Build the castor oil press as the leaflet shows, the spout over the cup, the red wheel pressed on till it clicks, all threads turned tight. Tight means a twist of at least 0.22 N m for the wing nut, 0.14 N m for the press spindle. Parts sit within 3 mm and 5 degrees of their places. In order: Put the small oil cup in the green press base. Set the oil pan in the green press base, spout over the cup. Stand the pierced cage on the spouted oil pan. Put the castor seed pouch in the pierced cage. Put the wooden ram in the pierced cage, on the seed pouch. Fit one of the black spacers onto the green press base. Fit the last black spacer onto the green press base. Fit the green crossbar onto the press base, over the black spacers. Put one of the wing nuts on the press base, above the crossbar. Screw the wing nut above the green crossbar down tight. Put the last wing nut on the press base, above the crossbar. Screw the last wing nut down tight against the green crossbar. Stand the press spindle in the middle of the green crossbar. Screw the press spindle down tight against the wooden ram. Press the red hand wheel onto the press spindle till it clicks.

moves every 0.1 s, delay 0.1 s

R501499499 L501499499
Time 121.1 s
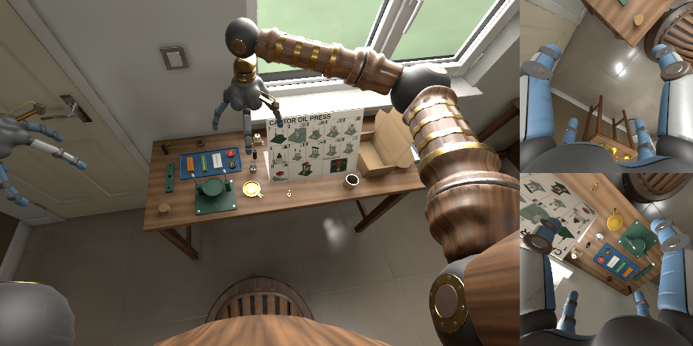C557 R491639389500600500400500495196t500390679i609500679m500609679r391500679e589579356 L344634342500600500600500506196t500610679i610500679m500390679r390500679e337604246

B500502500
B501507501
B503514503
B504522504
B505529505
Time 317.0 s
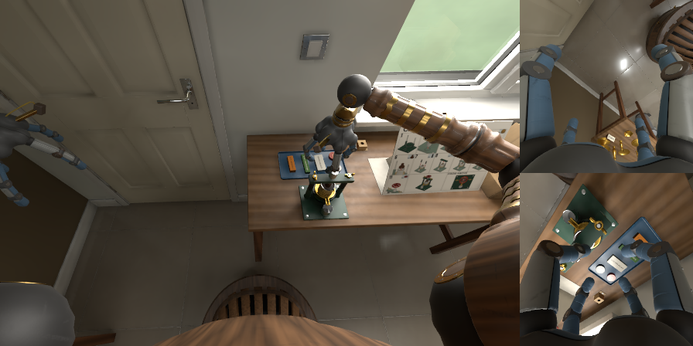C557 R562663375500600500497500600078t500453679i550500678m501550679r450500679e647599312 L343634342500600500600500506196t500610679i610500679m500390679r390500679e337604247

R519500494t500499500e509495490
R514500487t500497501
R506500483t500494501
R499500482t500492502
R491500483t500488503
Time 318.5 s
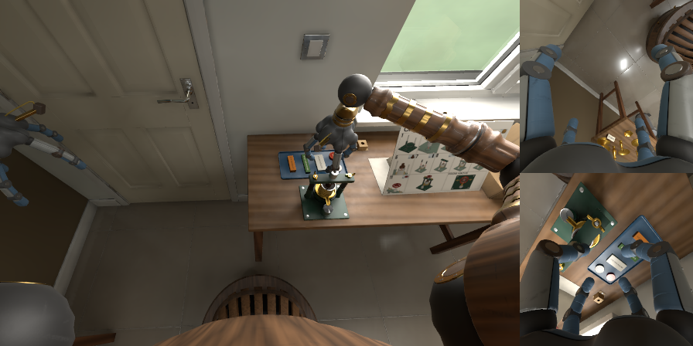C557 R564663375500600500498500600078t500453678i550500678m501550679r450500679e648598311 L343634342500600500600500506196t500610679i610500679m500390679r390500679e338604247

R517500487
R509500483t500495502
R500500481t500493502
R492500483t500490503
R485500486t500487503e496501505
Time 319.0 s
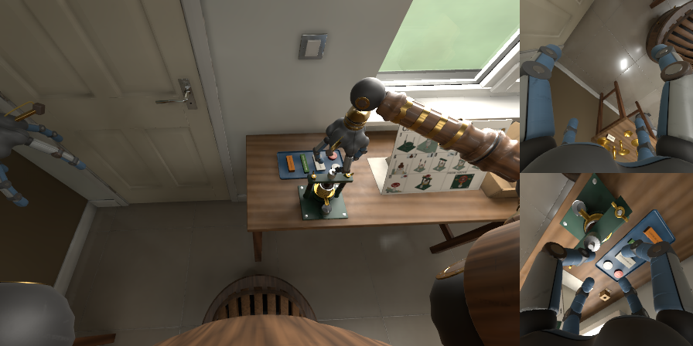C557 R569664370500600501495500600072t500459677i550500678m501550679r450500679e651599305 L343633342500600500600500506196t500610679i610500679m500390679r390500679e336604246

R479501492t500487503
R475501500
R483500509t500501500
R492500514t500505499
R502500515t500507499
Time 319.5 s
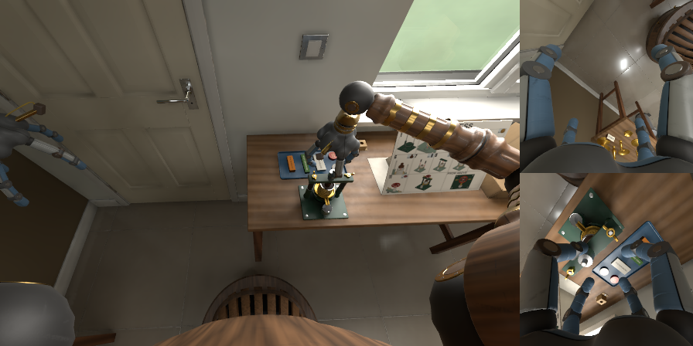C557 R561664370500600500495500600089t500441681i550500678m501550679r450500679e647600312 L343634342500600500600500506196t500610679i610500679m500390679r390500679e337604247

R510500514t500509499
R517500511t500510498
R523500505t500509498
R522499496e510493490
R517500488t500498501
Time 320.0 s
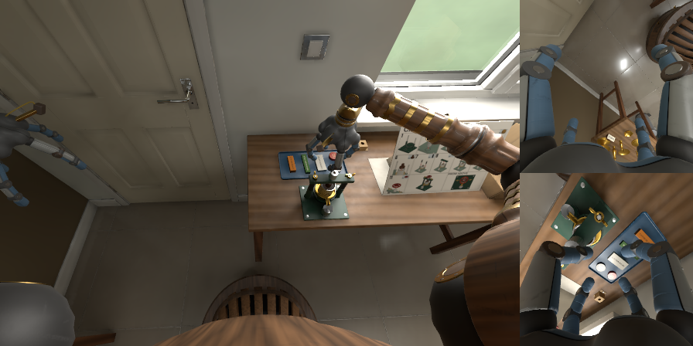C557 R566664375500600500497500600074t500456677i550500678m500550679r450500679e649598309 L343634342500600500600500505196t500610679i610500679m500390679r390500679e337604246

R509500483t500495501
R501500481t500493502
R493501483t500490502
R486501485t500488503
R479500491t500487503
